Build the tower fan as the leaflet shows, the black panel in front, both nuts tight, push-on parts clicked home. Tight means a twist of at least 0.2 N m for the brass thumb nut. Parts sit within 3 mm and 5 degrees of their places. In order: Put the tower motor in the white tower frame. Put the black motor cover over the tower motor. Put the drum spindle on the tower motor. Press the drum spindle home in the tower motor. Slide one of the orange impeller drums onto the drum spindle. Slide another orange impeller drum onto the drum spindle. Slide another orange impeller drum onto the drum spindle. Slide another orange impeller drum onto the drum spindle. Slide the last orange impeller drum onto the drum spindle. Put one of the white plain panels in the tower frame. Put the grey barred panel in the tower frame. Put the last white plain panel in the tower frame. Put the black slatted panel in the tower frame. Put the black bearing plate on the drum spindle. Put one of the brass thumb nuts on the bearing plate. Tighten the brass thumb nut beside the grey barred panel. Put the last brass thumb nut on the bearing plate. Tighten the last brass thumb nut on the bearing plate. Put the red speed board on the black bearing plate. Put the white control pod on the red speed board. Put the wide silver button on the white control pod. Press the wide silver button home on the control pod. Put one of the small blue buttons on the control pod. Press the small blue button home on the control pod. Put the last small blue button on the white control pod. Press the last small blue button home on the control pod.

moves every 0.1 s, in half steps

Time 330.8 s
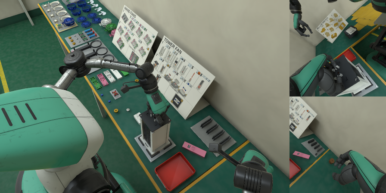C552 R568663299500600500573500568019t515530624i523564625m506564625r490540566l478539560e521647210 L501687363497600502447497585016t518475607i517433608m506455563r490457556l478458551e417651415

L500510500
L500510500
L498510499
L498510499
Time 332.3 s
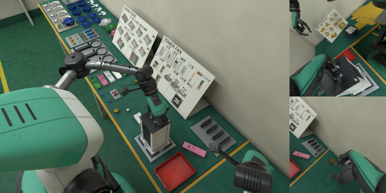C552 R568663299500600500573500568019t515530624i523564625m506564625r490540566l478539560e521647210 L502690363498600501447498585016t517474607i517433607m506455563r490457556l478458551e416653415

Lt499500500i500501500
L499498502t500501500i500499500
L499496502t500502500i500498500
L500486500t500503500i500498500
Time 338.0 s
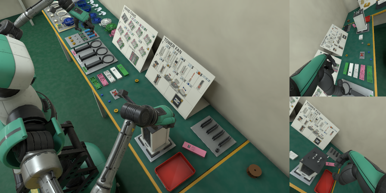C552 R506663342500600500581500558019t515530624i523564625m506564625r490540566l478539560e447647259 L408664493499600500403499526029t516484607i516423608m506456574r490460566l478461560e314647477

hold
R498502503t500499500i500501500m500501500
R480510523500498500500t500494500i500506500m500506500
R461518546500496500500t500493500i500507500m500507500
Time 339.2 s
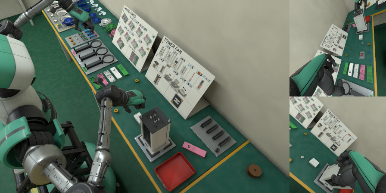C552 R478680374500600499576500565033t515523624i523571625m506571625r490540566l478539560e458634272 L408664493499600500403499526029t516484607i516423608m506456574r490460566l478461560e314647477

R447562564502494501500
R449568560502494501500
R452572557502494501500e534484577
R453574555502494501500
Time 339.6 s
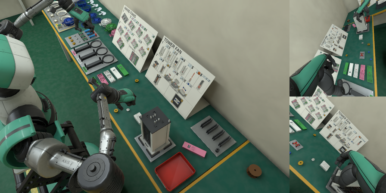C552 R467694388500600500573500568033t515523624i523571625m506571625r490540566l478539560e466629288 L408664493499600500403499526029t516484607i516423608m506456574r490460566l478461560e314647477

R454576554500494500500
R454576554500494500500
R455576555502494501500
R457576553503494499500e518530595 Le498500499
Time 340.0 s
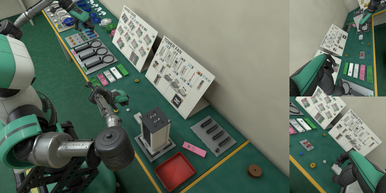C552 R457711399499600499570501572033t515523624i523571625m506571625r490540566l478539560e473632308 L408664493499600500403499526029t516484607i516423608m506456574r490460566l478461560e314647477

R457576553503494499500e511534595
R460574548e505542589
R474566533500498500500
R489554517
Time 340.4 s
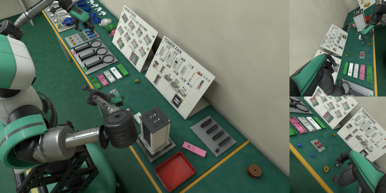C552 R448727409499600499567501574033t515523624i523571625m506571625r490540566l478539560e474640326 L408664493499600500403499526029t516484607i516423608m506456574r490460566l478461560e314648477

R498530503
hold
hold
hold
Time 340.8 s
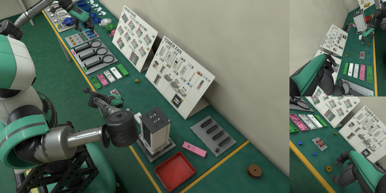C552 R448731410500600500567500574033t515523624i523571625m506571625r490540566l478539560e474643328 L408664493499600500403499526029t516484607i516423608m506456574r490460566l478461560e314648477

hold
R497522512
R494544520500498500500
R495550516e495532526
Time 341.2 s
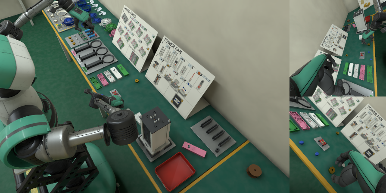C552 R447737412499600500567501575033t515523624i523571625m506571625r490540566l478539560e474646331 L408664493499600500403499526029t516484607i516423608m506456574r490460566l478461560e314648477

R497540508e495522518
R499522502
hold
hold
hold
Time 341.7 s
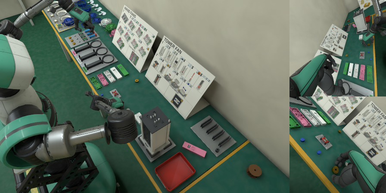C552 R447741413500600500567500575033t515523624i523571625m506571625r490540566l478539560e473650334 L408664493499600500403499526029t516484607i516423608m506456574r490460566l478461560e314647477

R500500500
R500504500501500498500
R500508500
R500510500
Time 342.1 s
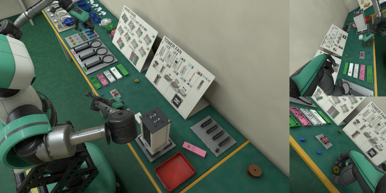C552 R447743413500600500567500575033t515523624i523571625m506571625r490540566l478539560e473650334 L408664493499600500403499526029t516484607i516423608m506456574r490460566l478461560e314647477

R500510500
R500500500
hold
hold
hold
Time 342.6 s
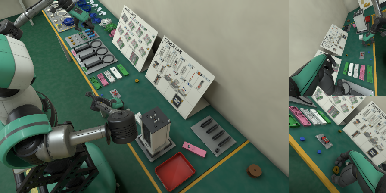C552 R447743413500600500567500575034t515522624i523571625m506571625r490540566l478539560e473651334 L408664493499600500403499526029t516484607i516423608m506456574r490460566l478461560e314647477

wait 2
Rt500501500m500499500
R499498497500502500500t500505500i500496500m500495500
hold
R499498497t500505500i500496500m500495500
Rt500504500i500496500m500495500
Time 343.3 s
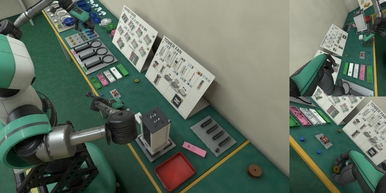C552 R447743413500600500567500574024t515527624i523567625m506566625r490540566l478539560e473651334 L408664493499600500403499526029t516484607i516423608m506456574r490460566l478461560e314647477

Rt500504500i500496500m500495500
Rt500504500i500496500m500495500
Rt500499500m500500499
Rt500504499i500499500m500498499l501500499
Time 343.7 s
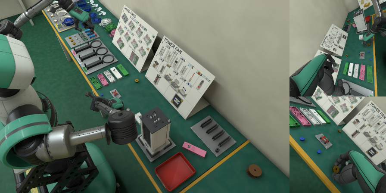C552 R447743412500600500567500574020t515529625i524564626m506563626r490540566l478539560e473651334 L408664493499600500403499526029t516484607i516423608m506456574r490460566l478461560e314647477

R500500500t500509497i500497499m500496498r500500497l501501498
Rt501513496i499496498m500494498l501500497
Rr500500497l501500497
Ri499494499m499494498r500500497
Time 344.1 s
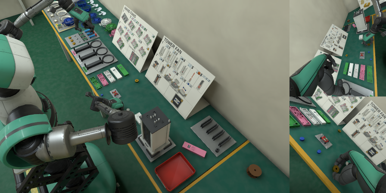C552 R447743413500600500567500574017t516531624i523564625m507562625r491540563l479539557e473651334 L408664493499600500403499526029t516484607i516423608m506456574r490460566l478461560e314647477

Rt501510498i499494499l500501498
hold
hold
Rt500510497
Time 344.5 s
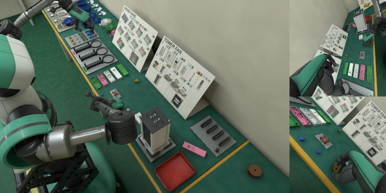C552 R447743413500600500567500574017t516531624i523564626m506561625r491540561l479540555e473651334 L408664493499600500403499526029t516484607i516423608m506456574r490460566l478461560e314647477

Rt499511497
hold
hold
hold
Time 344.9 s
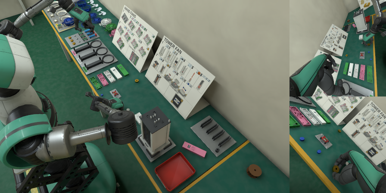C552 R447743413500600500567500574017t515531624i523564626m506561625r491540561l479540555e473651334 L408664493499600500403499526029t516484607i516423608m506456574r490460566l478461560e314647477

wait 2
Lt504498501i500497501m500500501
Lt527484503i500481507m499501515r500501505l501500501
Lt546464496i502457503m497471545r499491535l500500514
Lt546446482i508447492m497418543r494448553l492477540
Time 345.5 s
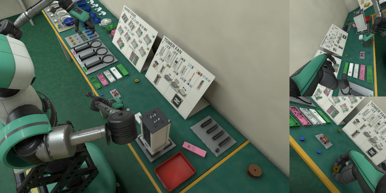C552 R447743413500600500567500574017t515531624i523564626m506562625r491540561l479540555e473651334 L408664493499600500403499526026t545468610i516400615m505454597r490461579l479462564e314647477

Lt523439469i508458483m499400511r493404529l481436536
Lt494447470i508480488m501428484r495414498l481423509
Lt485467480i504494495l487445486
Lt489488493i501502503m500494495r500488491l496479487
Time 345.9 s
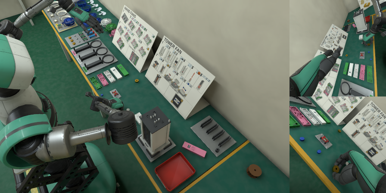C552 R447743413500600500567500574017t515531624i523564626m506562625r491540561l479540555e473651334 L408664493499600500403499526028t563400575i526359600m504353608r483364606l459386593e314647477

Lt496506506i494521518m499521513r500506504l499496497
Lt494521514i490552528m499569515r502549516l503521512
Lt484535513i493578521m501595481r505588494l511558511
Lt471543503i498568506m503573454r506579460l518574479
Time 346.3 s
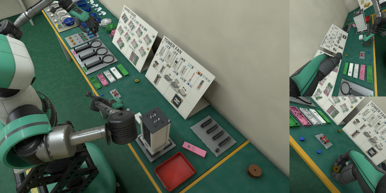C552 R447743413500600500567500574017t515531624i523564626m506562625r491540561l479540555e473651334 L408664493499600500403499526000t551418587i516411628m504426619r484418619l463410603e314647477

Lt472537494i501539497m502531456r506542448l515552461
Lt481523495m501506480l510518466
Lt490510495i500503499m500501494
Lt495502497m500500498r500500497l501501494
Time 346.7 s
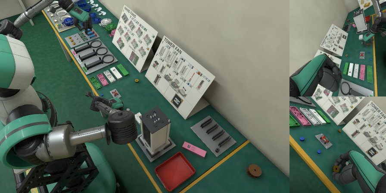C552 R447743413500600500567500574017t515531624i523564626m506562625r491540561l479540555e473651334 L408664493499600500403499526000t524455583i517450625m506457576r490460567l478462564e314647477

R500490500 Lt498501497l500500496
R500472500
R500450500 Ll500499499
R500432500e503458481
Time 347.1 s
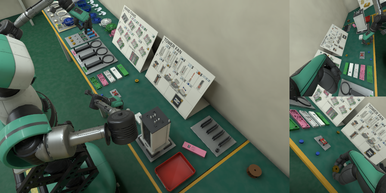C552 R447737413500600500567500574017t515531624i523564626m506562625r491540561l479540555e474648332 L408664493499600500403499526000t522456581i518453624m506457575r490460566l478462560e314647477

R502420497499494502500e501444472
R507412493500482500500e500438455
R512414489500472500500e497440441
R517422485500466500500e497448431
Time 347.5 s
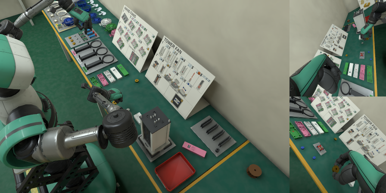C552 R449719411500600500558500581017t515531624i523564626m506562625r491540561l479540555e474636323 L408664493499600500403499526000t522456580i518453624m506457575r490460566l478461560e314647477

R518426483499464502500e489454431
R518430483499462502500e487458432
R517430485500462500500
R518430483500464500500
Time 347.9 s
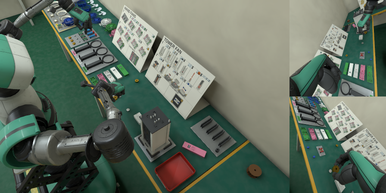C552 R452704408500600500534500594017t515531624i523564626m506562625r491540561l479540555e471627308 L408664493499600500403499526000t522456580i518453624m506457575r490460566l478461560e314647477

R521430482500464500500
R524430482500462500500
R525432480500462500500
R523432479500462500500
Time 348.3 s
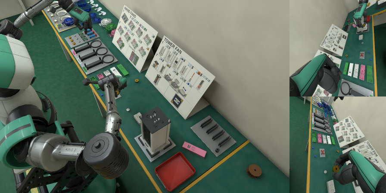C552 R457689404500600500507500600017t515531624i523564626m506562625r491540561l479540555e468625297 L408664493499600500403499526000t522456580i518453624m506457575r490460566l478461560e314647477

R524434477497462501500
R527434477497462501500e496506481
R527440477500464500500e495502485
R523446479500468500500e500508493
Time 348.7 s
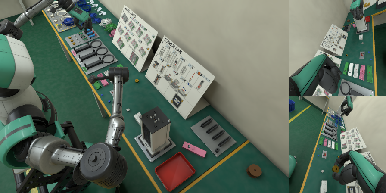C552 R462675399500600500479500598017t515531624i523564626m506562625r491540561l479540555e467627292 L408664493499600500403499526000t522456580i518453624m506457575r490460566l478461560e314647477

R517462485497478501500e503506499
R508484491497490501500e501498503
R501496498e501498503
Re502504501
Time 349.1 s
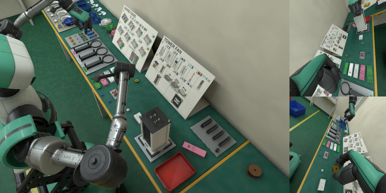C552 R465670397500600499470500595017t515531624i523564626m506561625r491540561l479540555e467627292 L408664493499600500403499526000t522456580i518453624m506457575r490460566l478461560e314647477

R500500500500500500500
hold
B501497500
B505489500
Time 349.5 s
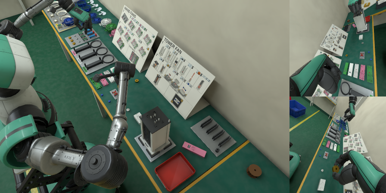C552 R465670397500600499470500595017t515531624i523564626m506562625r491540561l479540555e468628291 L408664493499600500403499526000t522456580i518453624m506457575r490460566l478461560e314647477

B509478500
B514466500
B518456500
B522449501
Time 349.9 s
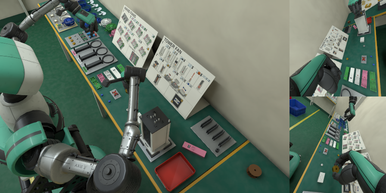C552 R477670389500600499470501595017t515531624i523564626m506562625r491540561l479540555e480628283 L420664485499600499403500526000t522456580i518453624m506457575r490460566l478461560e327647468

B524444501
B524441501
B524442500
B523445500
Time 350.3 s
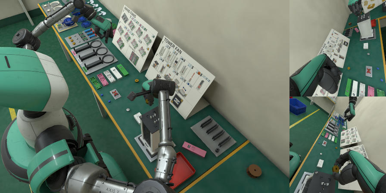C552 R499670373500600499469500595017t515531624i523564626m506562625r491540561l479540555e502628268 L443664470499600500403499525000t522456580i518453624m506457575r490460566l478461560e348647453

B521449500
B518457501
B514467500
B509478500
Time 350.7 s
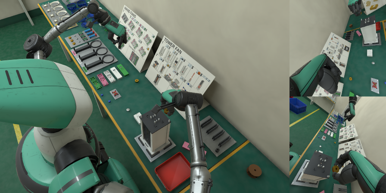C552 R517670361499600500469500595017t515531624i523564626m506561625r491540561l479540555e519628257 L460664458499600500403499525000t522456580i518453624m506457575r490460566l478461560e365647442

hold
hold
hold
hold
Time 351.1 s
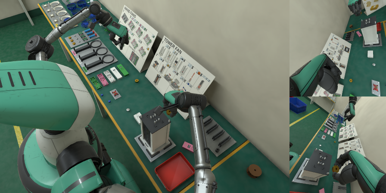C552 R517670361500600499469501595017t515531624i523564626m506562625r491540561l479540555e521628256 L461664457499600500403499525000t522456580i518453624m506457575r490460566l478461560e367647440

hold
hold
hold
hold
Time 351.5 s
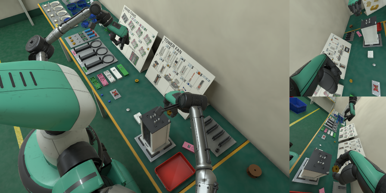C552 R518670360500600500469500595017t515531624i523564626m506561625r491540561l479540555e521628255 L462664457499600500403499525000t522456580i518453624m506457575r490460566l478461560e367647440

hold
hold
R503514495 L509504475496506495500
R505528492 L518510450492512490500
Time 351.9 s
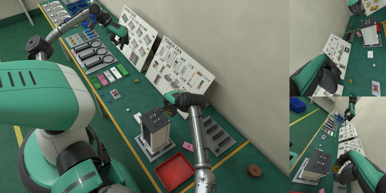C552 R518671360500600499469501595017t515531624i523564626m506562625r491540561l479540555e521628255 L462664455501600499404501527000t522456580i518454624m506457575r490460566l478461560e367647440

R503532492 L527516429490516486500
R500524496 L531518415486520481500
R500514500 L533520409485522479500
L534520410485522479500
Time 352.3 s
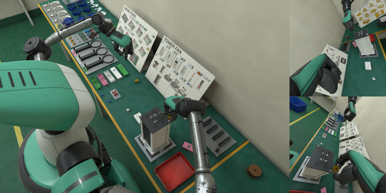C552 R519676359500600499469500595017t515531624i523564626m506561625r491540561l479540555e521631254 L469668438512599489409515539000t522456580i518454624m506457575r490460566l478461560e365648439

L535522409484522477500
L535522409484522477500
L535522409484522477500
L535522409484522477500
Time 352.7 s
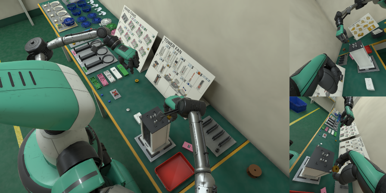C552 R519677360500600499469500595017t515531624i523564626m506562625r491540561l479540555e521631254 L477672417525594475421534551000t522456580i518454624m506457575r490460566l478461560e366650440

L535522409483522479500
L536522407484524477500
L536524407485524479500e545516515
L535524409485522479500e553522513
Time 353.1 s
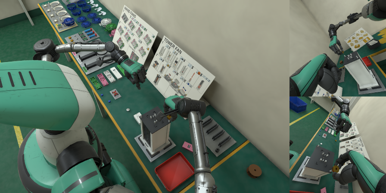C552 R519677360500600499469500595017t515531624i523564626m506562625r491540561l479540555e521631254 L485677397533585460437552558000t522456580i518454624m506457575r490460566l478461560e374653443

L537522410485522479500e559530512
L534522410484520480500e562544507
L531518422486518481500
L524516437488514485500
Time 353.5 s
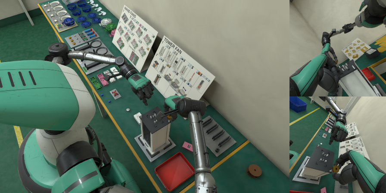C552 R519676360500600499469500595017t515531624i523564626m506561625r491540561l479540555e521630254 L493681378537575446455566560000t522456580i518454624m506457575r490460566l478461560e387662445

L517510456492510490500e537538495
L510506473497506493500e520532494
L504502486498502496500
L500500496
